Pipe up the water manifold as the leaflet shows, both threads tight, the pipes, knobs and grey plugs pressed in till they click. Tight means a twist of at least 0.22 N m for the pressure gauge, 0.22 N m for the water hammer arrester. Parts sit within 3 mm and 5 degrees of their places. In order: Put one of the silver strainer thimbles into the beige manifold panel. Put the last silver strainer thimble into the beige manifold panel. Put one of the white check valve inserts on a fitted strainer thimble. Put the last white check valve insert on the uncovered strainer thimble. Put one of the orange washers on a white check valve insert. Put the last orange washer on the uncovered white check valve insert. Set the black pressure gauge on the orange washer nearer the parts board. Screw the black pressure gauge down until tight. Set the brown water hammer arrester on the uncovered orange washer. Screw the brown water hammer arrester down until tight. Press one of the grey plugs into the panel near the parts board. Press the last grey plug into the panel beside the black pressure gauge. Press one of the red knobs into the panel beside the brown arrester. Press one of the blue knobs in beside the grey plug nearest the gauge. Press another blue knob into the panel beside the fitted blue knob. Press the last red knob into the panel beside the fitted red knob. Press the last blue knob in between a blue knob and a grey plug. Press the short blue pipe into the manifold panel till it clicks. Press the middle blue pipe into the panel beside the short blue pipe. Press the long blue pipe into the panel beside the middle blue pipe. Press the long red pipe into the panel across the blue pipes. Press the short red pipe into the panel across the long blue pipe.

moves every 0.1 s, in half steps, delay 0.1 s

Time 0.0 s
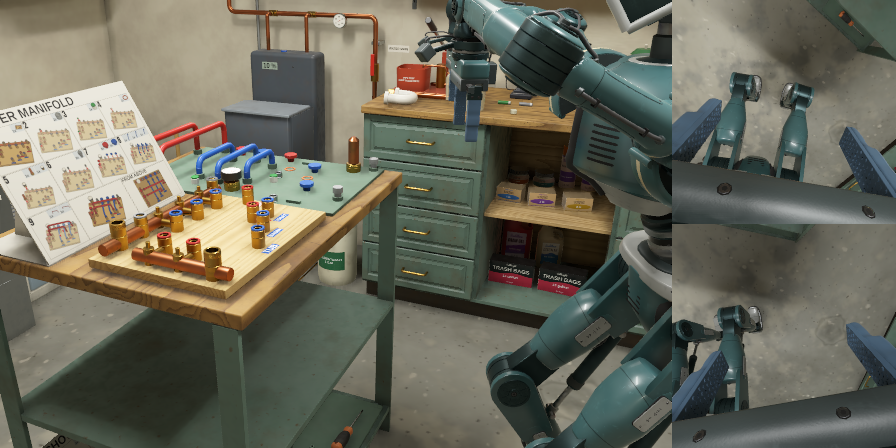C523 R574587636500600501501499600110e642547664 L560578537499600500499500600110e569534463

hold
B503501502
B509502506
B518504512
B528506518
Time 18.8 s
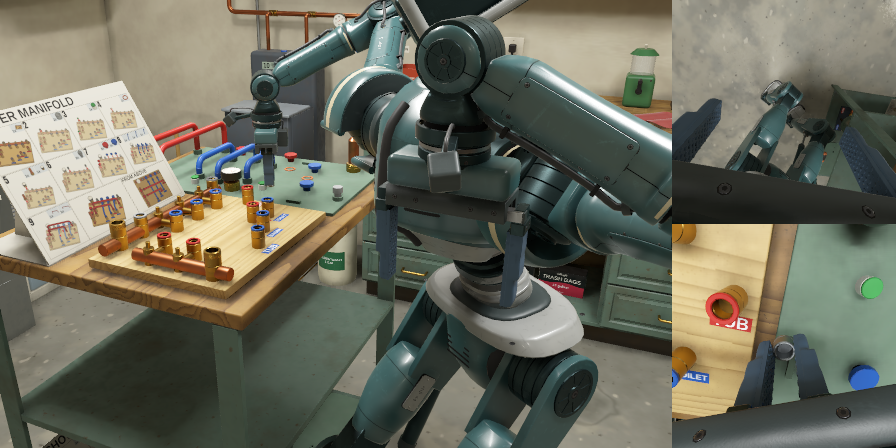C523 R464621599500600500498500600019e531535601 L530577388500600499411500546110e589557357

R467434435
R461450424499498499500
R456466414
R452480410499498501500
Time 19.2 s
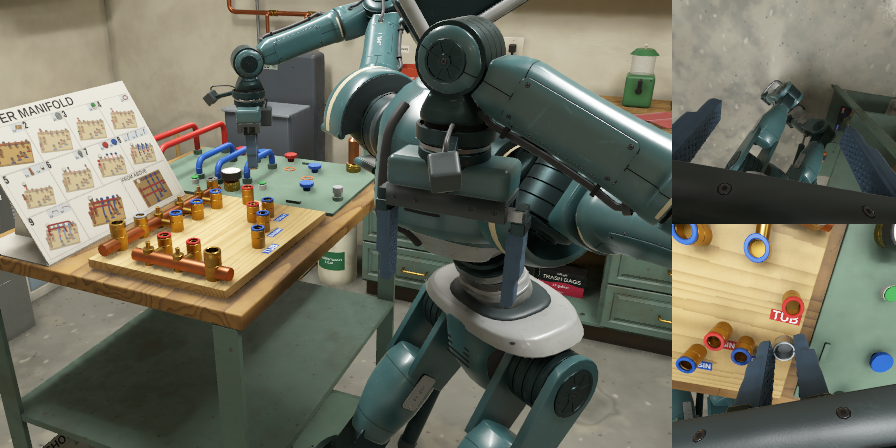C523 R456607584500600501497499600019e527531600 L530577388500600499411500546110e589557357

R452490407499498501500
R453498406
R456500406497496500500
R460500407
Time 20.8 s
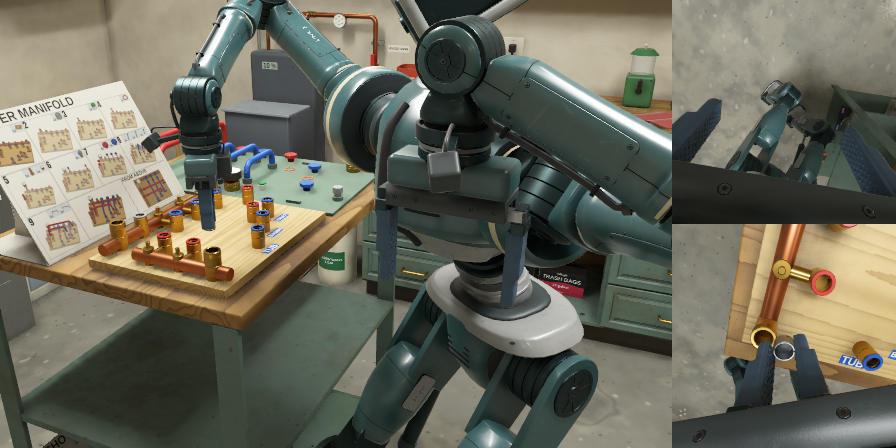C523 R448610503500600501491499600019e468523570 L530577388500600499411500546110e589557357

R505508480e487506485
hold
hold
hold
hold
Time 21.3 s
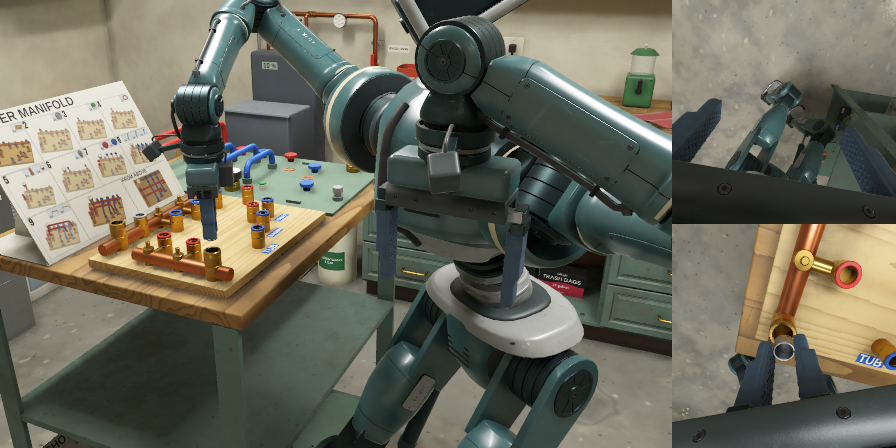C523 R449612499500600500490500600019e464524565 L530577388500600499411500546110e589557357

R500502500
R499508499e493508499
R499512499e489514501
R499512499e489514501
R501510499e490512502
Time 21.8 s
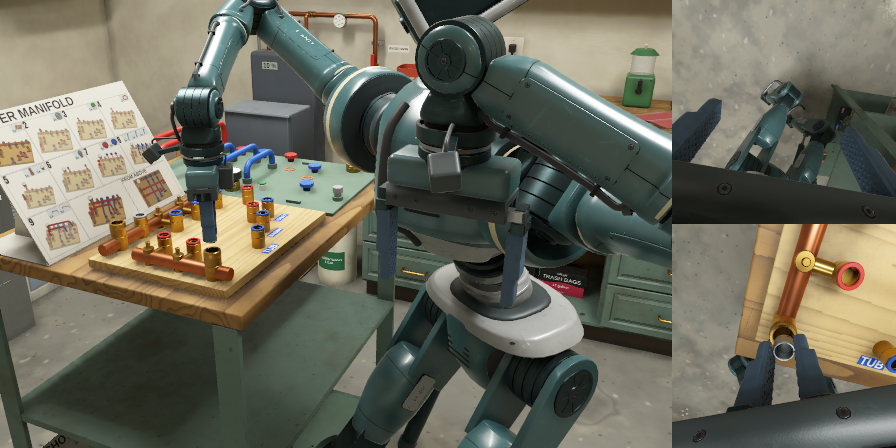C523 R449613499500600500490500600019e463525565 L530577388500600499411500546110e589557357

R501510499e492510500
R500512500
R500512500
R500512500
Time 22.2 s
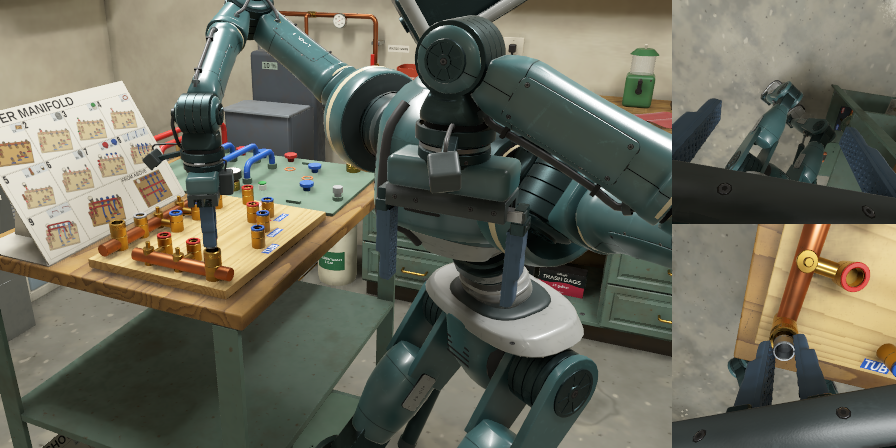C523 R449615499500600500490500600019e461528565 L530577388500600499411500546110e589557357

R500512500
R500510500
R500506500
hold
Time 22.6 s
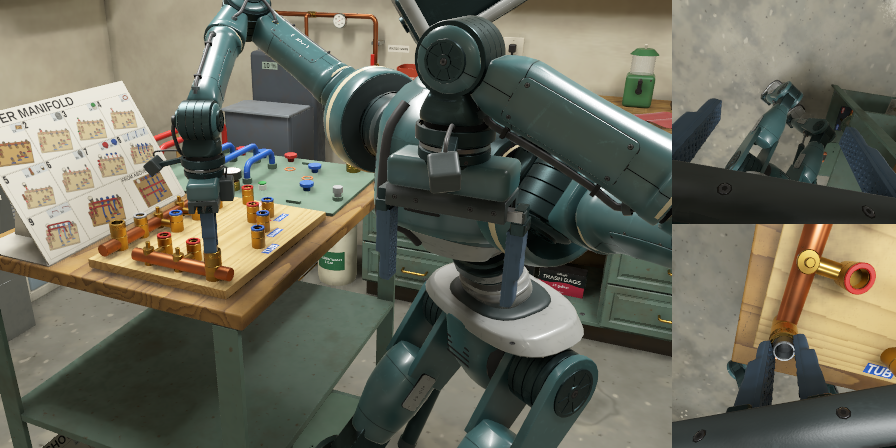C523 R449618499500600500490500600019e460528564 L530577388500600499411500546110e589557357

hold
R500500500500500500510
hold
hold
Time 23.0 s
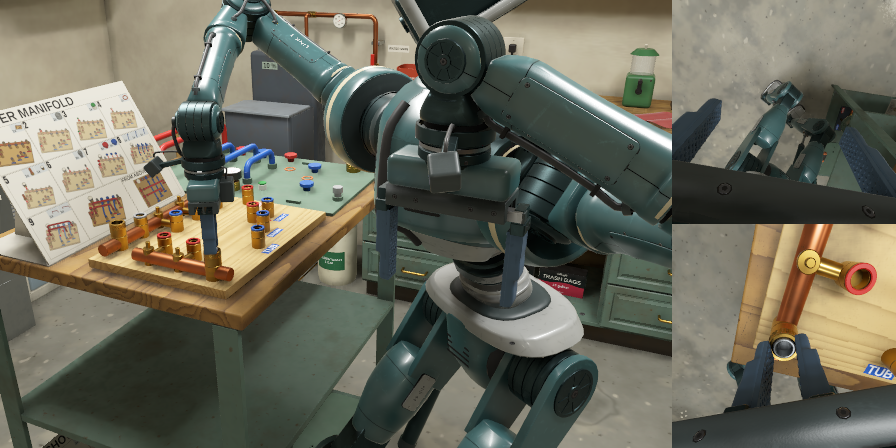C523 R449618499500600500490500600026e460528564 L530577388500600499411500546110e589557357

hold
R500498500
R500488500
R496476504
R479470526500498500500
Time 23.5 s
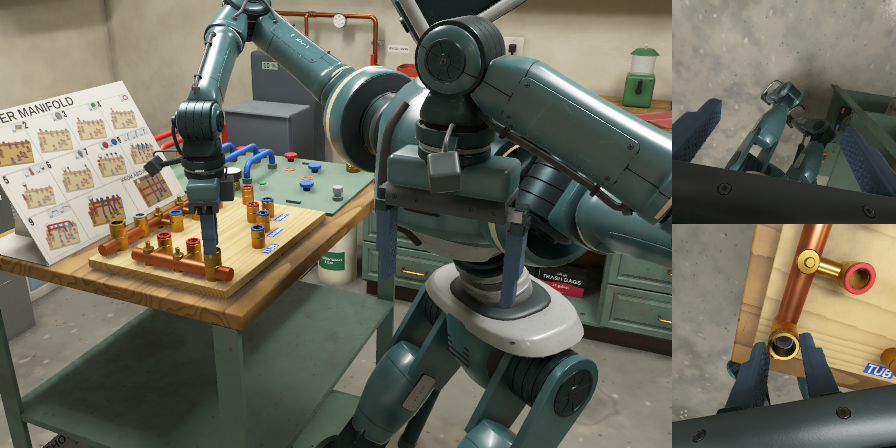C523 R449617499500600500490500600029e460528565 L530577388500600499411500546110e589557357

R458474551500496500500
R448484577500490500500
R448494593500482500507
R458500600500478500500
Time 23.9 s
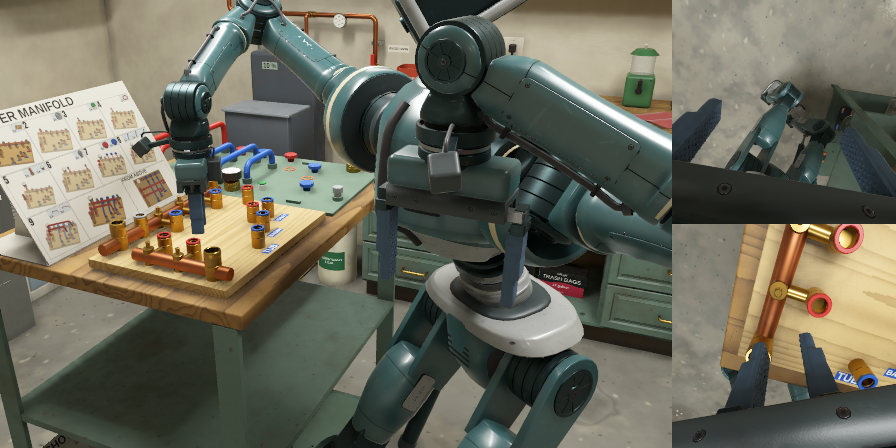C523 R442612509500600500486500599029e465532576 L530577388500600499411500546110e589557357

R467502605501476501500
R474502603501476501500
R479500597501478501500
R483500590501480501500
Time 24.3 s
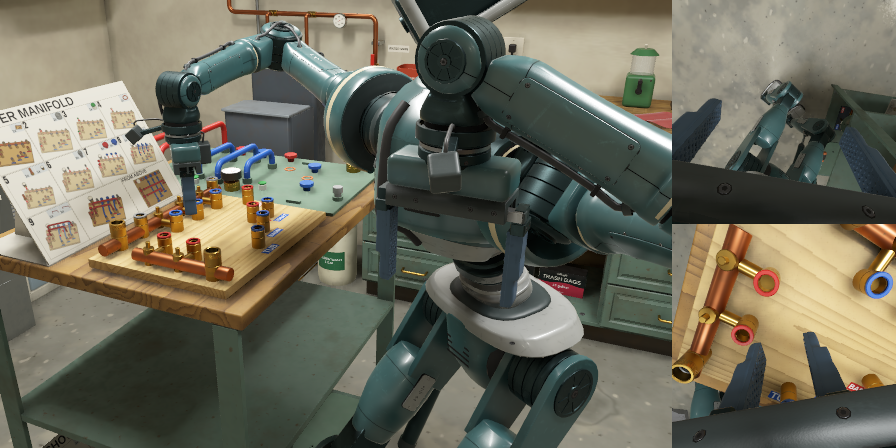C523 R434612531500600499470501595036e475550595 L530577388500600499411500546110e589557357

R484502580503482500500e519668518
R484506577503482500500e520606502
R486502590504482501500e531564504
R482498603504480501500e536542508
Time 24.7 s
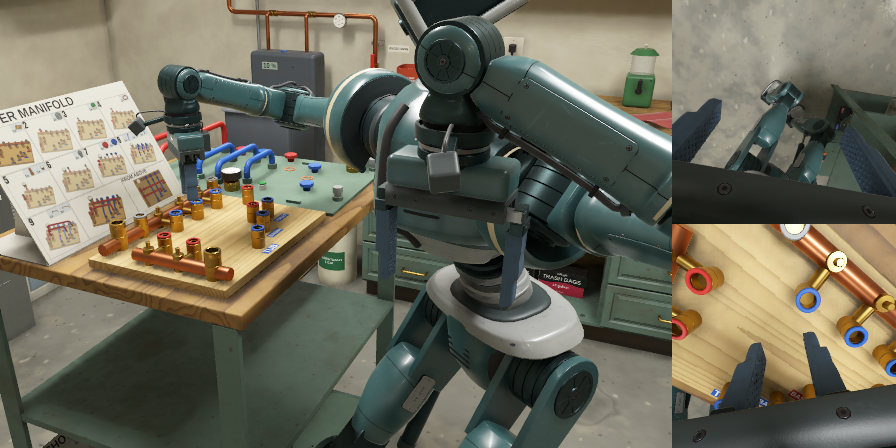C523 R430612549500600498456502590036e480583600 L530578388500600499411500546110e589557357

R480502611503478500500e535516513
R480502614503476500500e536502517
R478498613504476501500e526494513
R478498613503476503500e520492510
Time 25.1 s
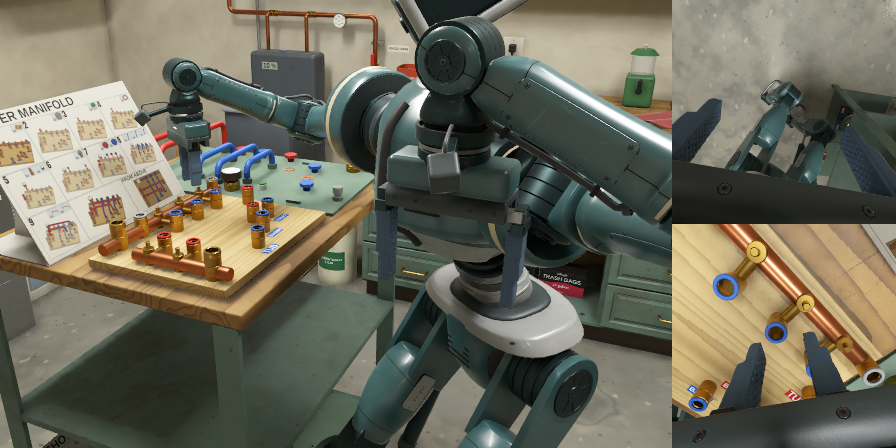C523 R427612572500600499442501581036e488589603 L530578388500600499411500546110e589557357

R478500613501476501500e519482512
R478500613503476500500e508472510
R477500611504474501500e500474506
R475504610503474503500e493478502
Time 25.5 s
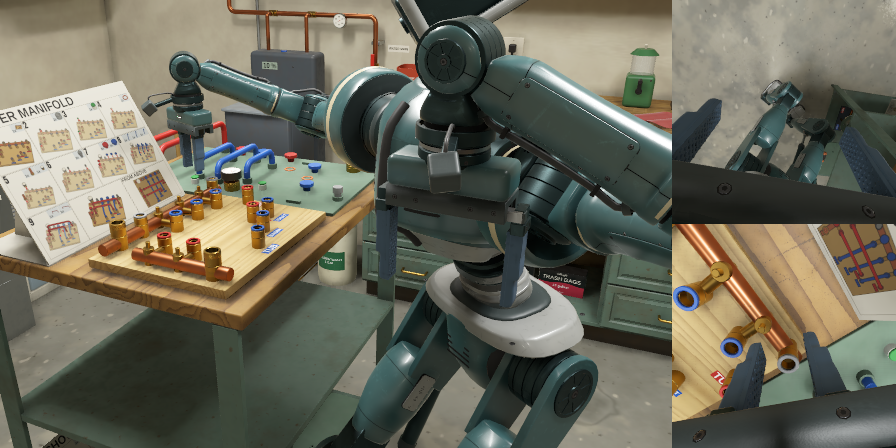C523 R422612596501600499428501569036e492586605 L530577388500600499411500546110e589557357

R477512611501476501500e486478498
R477522609501476501500e480474495
R479536597503478503500
R480548584504484501500
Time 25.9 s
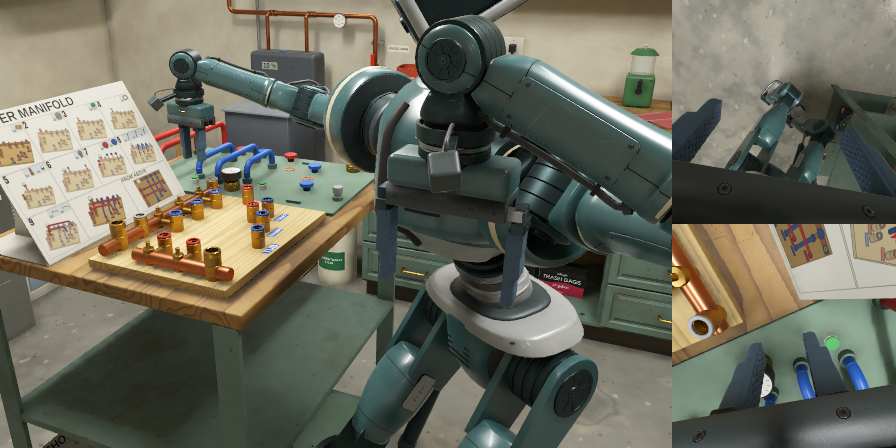C523 R418615619501600498416501555036e489580604 L530577388500600499411500546110e589557357

R485544564
R489530542
R493516523503498503500
hold
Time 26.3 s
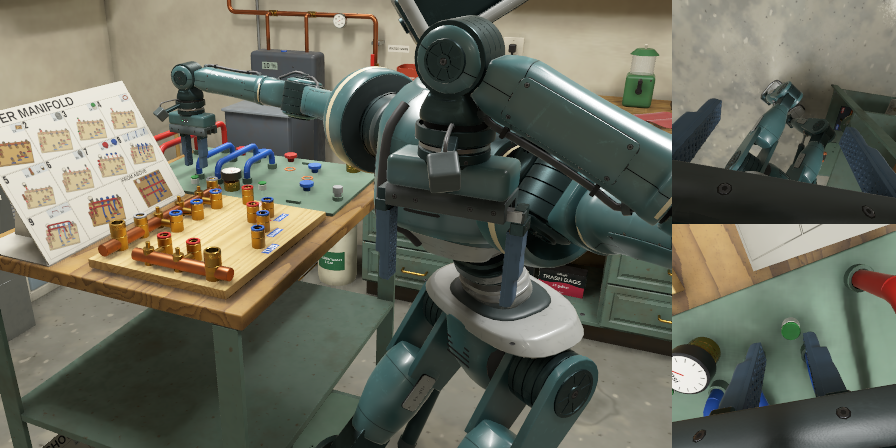C523 R415624633501600499413501549036e483576603 L530577388500600499411500546110e589557357

hold
R500500500500500500500
R500500500
hold
hold
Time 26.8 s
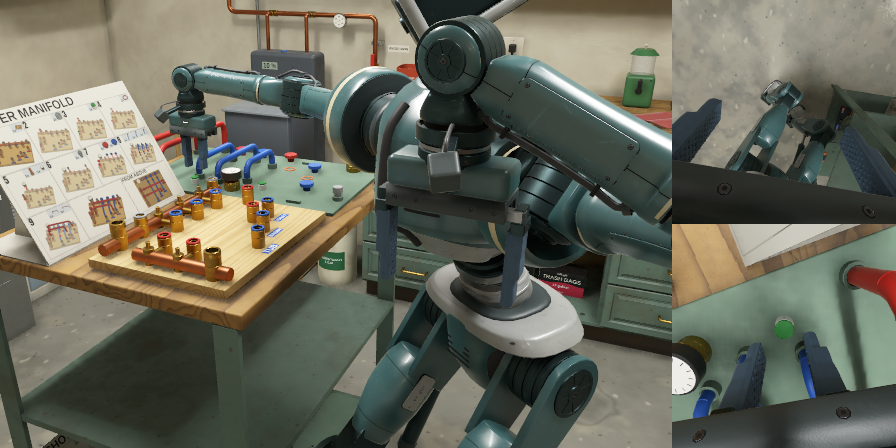C523 R415625634500600500412500548036e483575602 L530577388500600499411500546110e589557357

R499504499
R497510497
R494518495
R493526493
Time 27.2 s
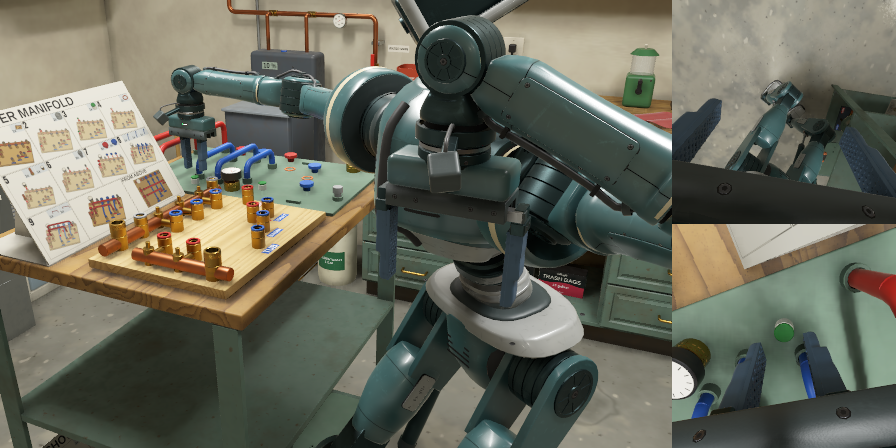C523 R414626634500600500412500548036e483575602 L530577388500600499411500546110e589557357

R495528493
R500522497
R500512500
R500504500
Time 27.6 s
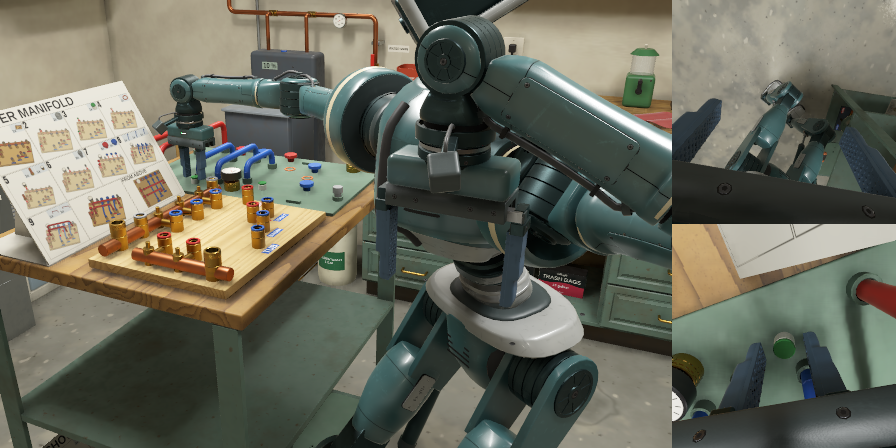C523 R413631633500600500412500548036e482575602 L530577388500600499411500546110e589557357

hold
R500500500500502500480
hold
R500500500500500500500
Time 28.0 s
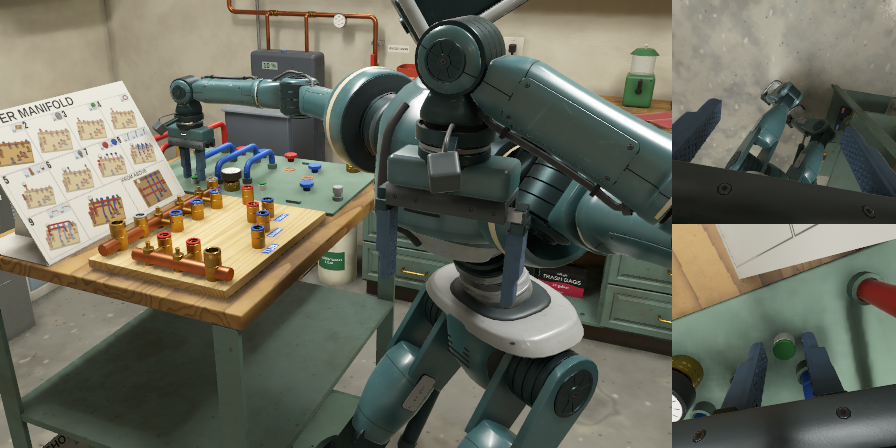C523 R413631633500600500413500549029e482575602 L530577388500600499411500546110e589557357

hold
hold
hold
R500488500500500500497
R499472499500500500497
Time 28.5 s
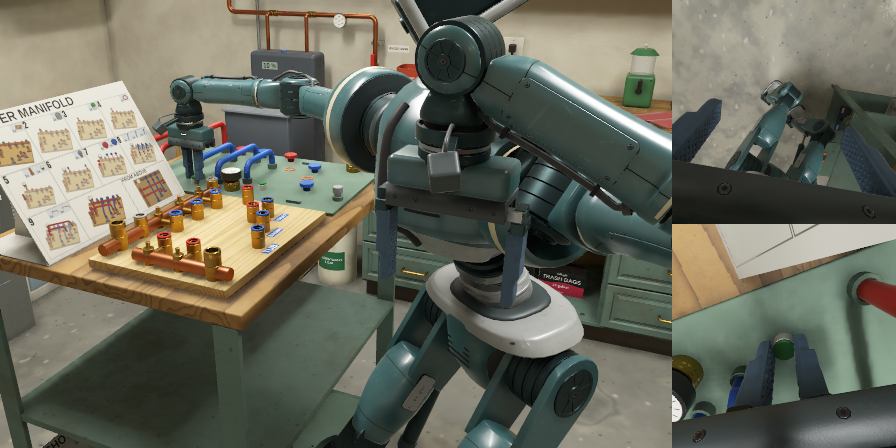C523 R413631633500600500413500549019e482575602 L530577388500600499411500546110e589557357

R498448487500500500497
R496430472500498500497
R494422454500498500497
R491424435500498500497
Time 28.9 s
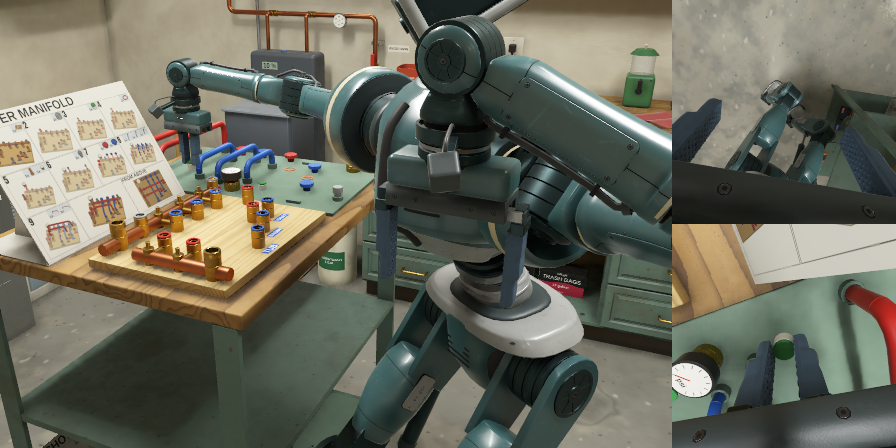C523 R413619629500600500412500548019e483575602 L530577388500600499411500546110e589557357

R489436417500498500497
R487454407501498499497
R487472399500498497497
R485484395499498499497
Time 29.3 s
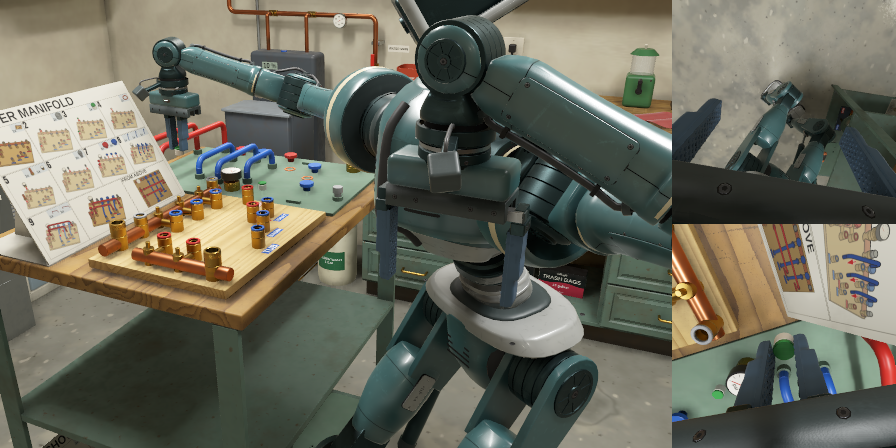C523 R410606610500600501412499547019e482574602 L530577388500600499411500546110e589557357

R485494395497496500497
R487498393
R487502393499498499500
R484502390499498499500
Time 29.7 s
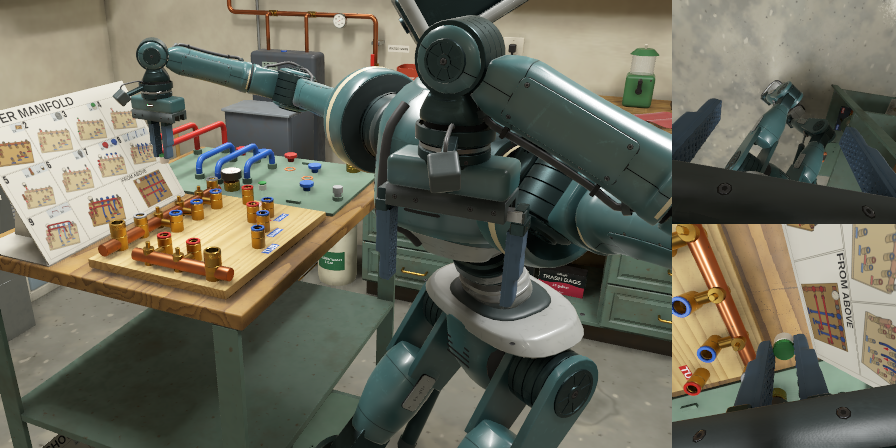C523 R407605587500600501411499545019e480571601 L530577388500600499411500546110e589557357

R485502389
R485502392497498500500
R485502395497496500497e462466468
R487504393
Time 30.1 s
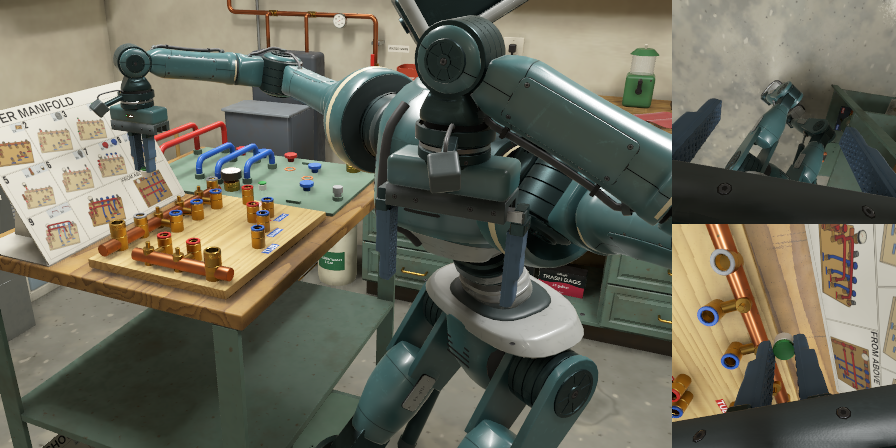C523 R404605564500600501410500544019e473562596 L530577388500600499411500546110e589557357

R485512392500498500500
R485514395499498501500e456454447
R486520403497498500500
R489524417497498500500e466464448
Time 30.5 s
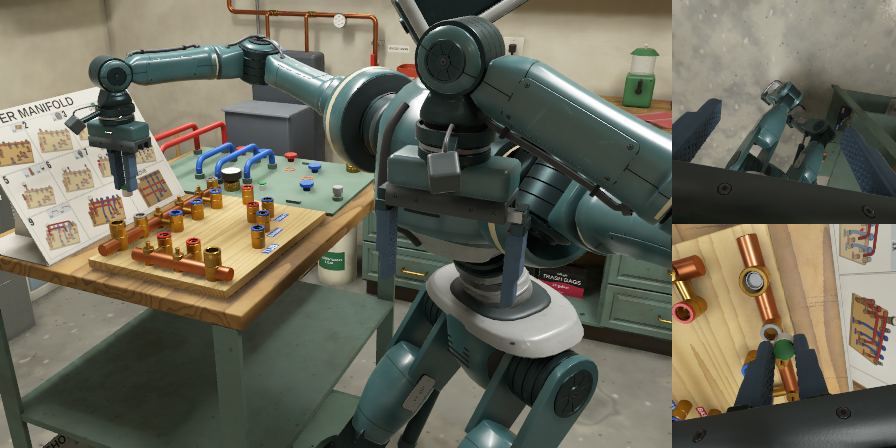C523 R401607541500600501409500542019e463553586 L530578388500600499411500546110e589557357

R492524441
R494514465
R498506485
hold
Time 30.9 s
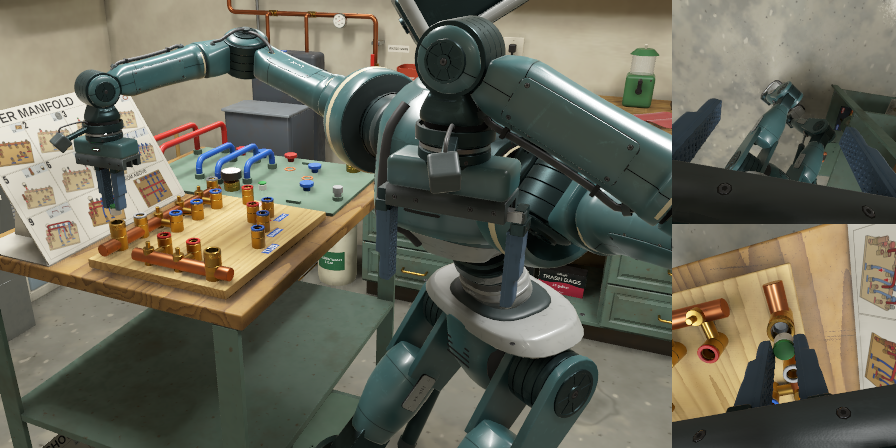C523 R399611530500600500409500541019e458548577 L530577388500600499411500546110e589557357

hold
hold
R500502500
R500508497
R500512497
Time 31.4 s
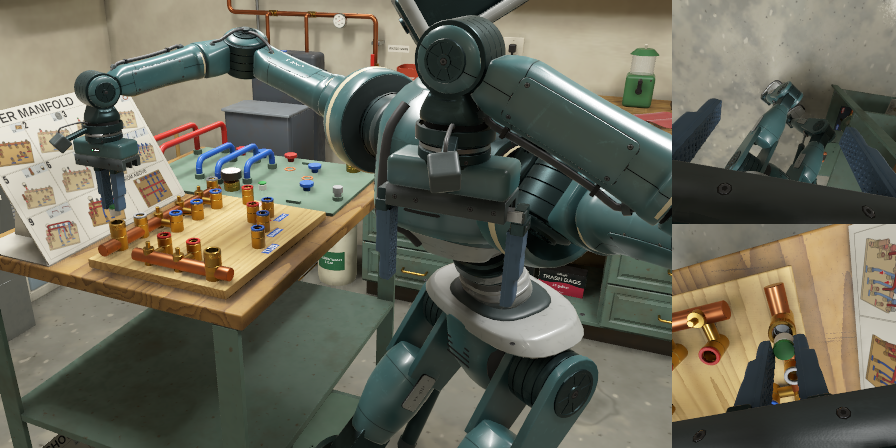C523 R399612529500600500409500541019e458548577 L530577388500600499411500546110e589557357

R500512497
R501510499
R501510499
R500512500
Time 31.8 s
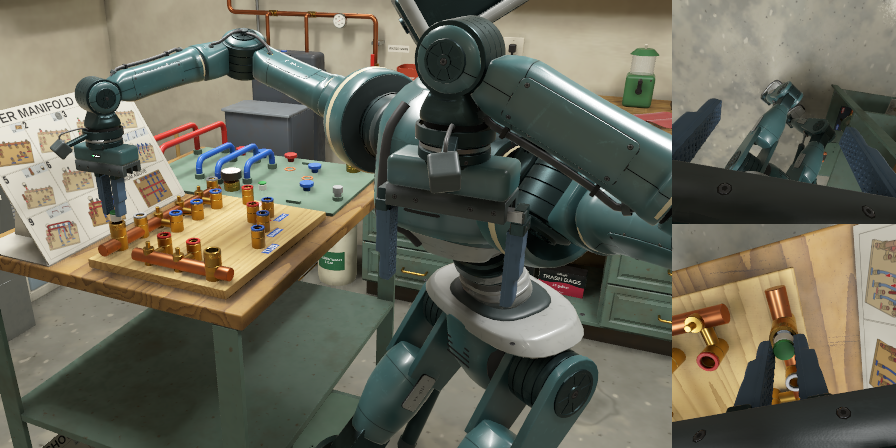C523 R399614529500600500409500541019e457549577 L530577388500600499411500546110e589557357

R500512500e498494496
R500512500e498494496
R500510500e498494496
R500512500
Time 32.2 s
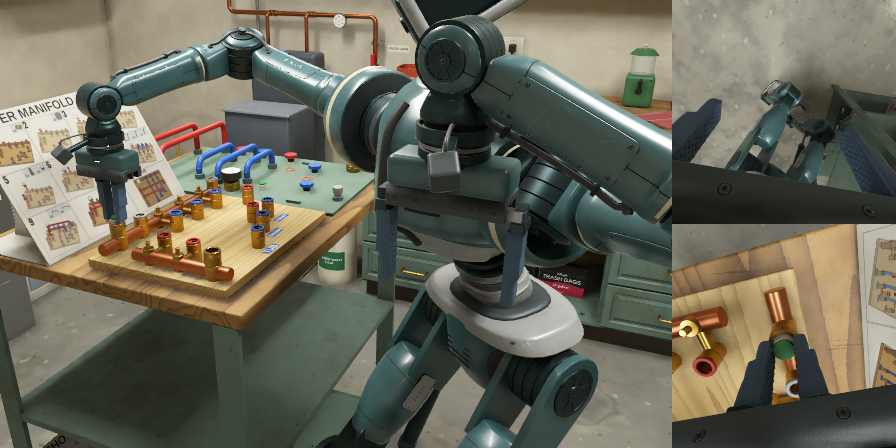C523 R399617529500600500409500541019e457548576 L530577388500600499411500546110e589557357

hold
R500504500
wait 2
R500502500500500500510
hold
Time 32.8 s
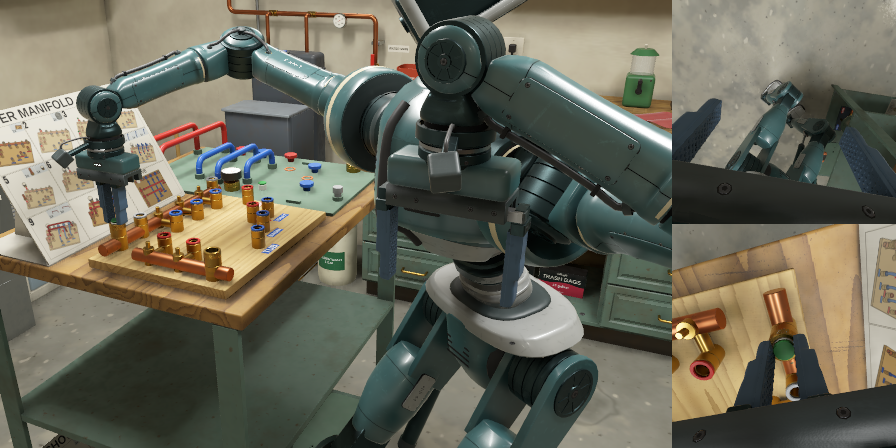C523 R399618529500600500409500541019e457548576 L530577388500600499411500546110e589557357

hold
hold
R500496500
R500488500
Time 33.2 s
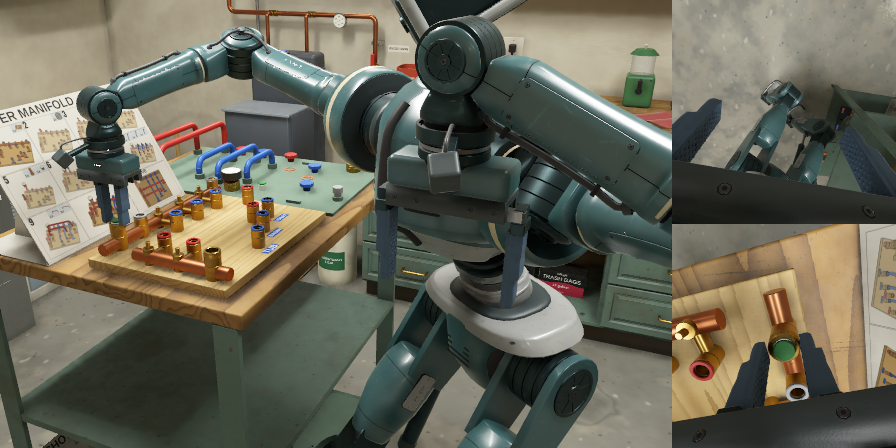C523 R399618529500600500409500541029e457548576 L530577388500600499411500546110e589557357

R500474500
R500454500
R500438500
R499430499
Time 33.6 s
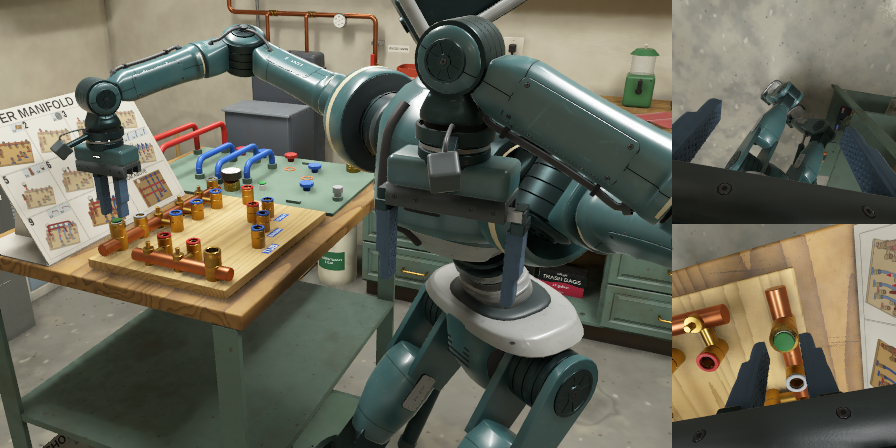C523 R399613529500600500409500541029e457546576 L530577388500600499411500546110e589557357

R499438499
R500456500
R500474500
R500488500
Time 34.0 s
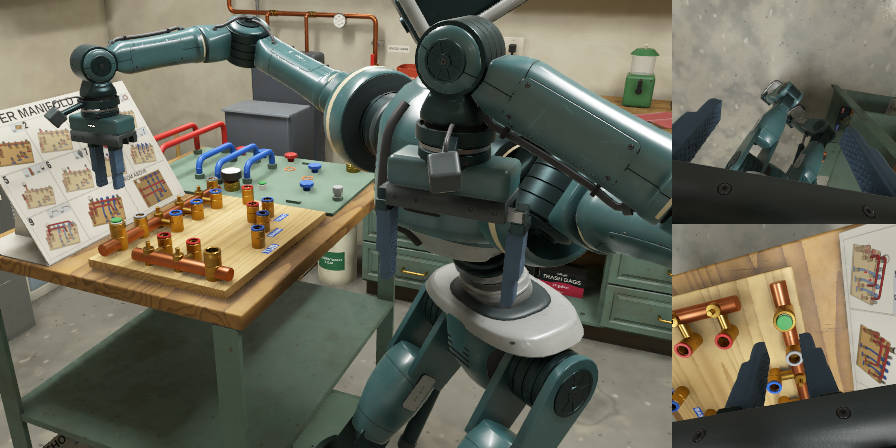C523 R399599529500600500409500541029e459542576 L530577388500600499411500546110e589557357

R500498500
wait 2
R500500500 L500498500
R500488500e499488499 L500488500e500490500
R500472500e499472499 L500472500e500474500
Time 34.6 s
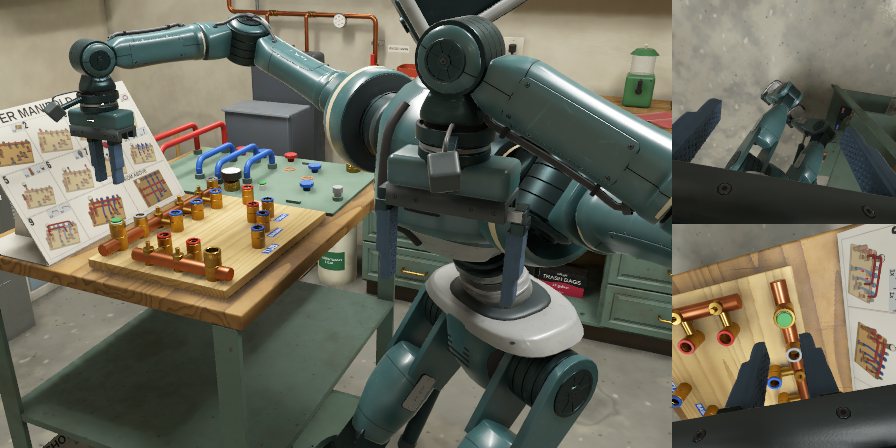C523 R399598529500600500409500541029e459542575 L530577388500600499411500546110e589557357

R500458500e499460499 L500458500e500460500
R500448500e500456497 L500450500e497454500
R500454500e500460497 L500456500e499460499
R500462500e500462500 L500462500e500464500
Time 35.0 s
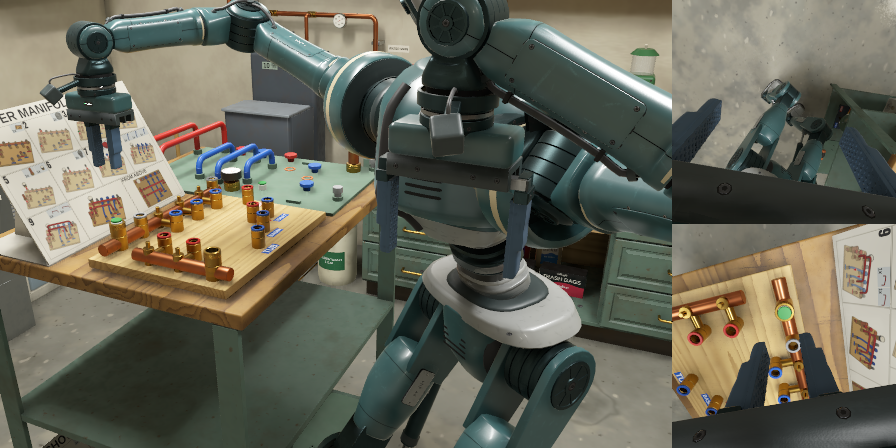C523 R399589529500600500409500541029e459534575 L530569388500600499411500546110e589549357

R500466500e500464500 L500464500e500464500
R500466500e500464500 L500464500e501464499
R500472500e499466501 L500472500e503466500
R500486500e499478501 L500486500e506478500
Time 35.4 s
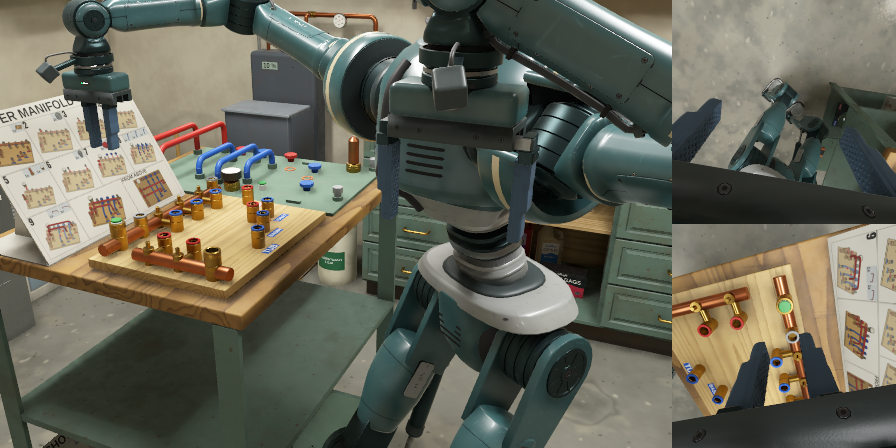C523 R399581529500600500409500541029e459526575 L530560388500600499411500546110e588541357

hold
hold
R500498500
hold
